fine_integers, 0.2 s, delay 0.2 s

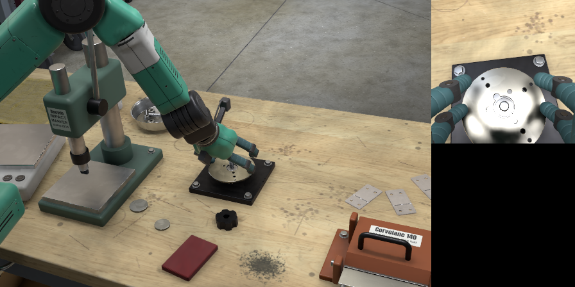R 443 -448 58, 59 -17 -79, -28 -96 0, 65, tips 18 -41 146, 18 41 146, -18 50 147, -18 -50 147. Camera -597 -738 818, 79 25 -55, 24 -97 -9
44277,-44822,5761,28608,-4059,9827,6527,1833,-4068,14629,1842,4059,14615,-1842,5003,14668,-1842,-4962,14676

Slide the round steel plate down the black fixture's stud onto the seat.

44265,-44829,5751,28673,-3854,9842,11803,1831,-6679,14653,1842,6810,14617,-1842,3261,15132,-1842,-3278,15149
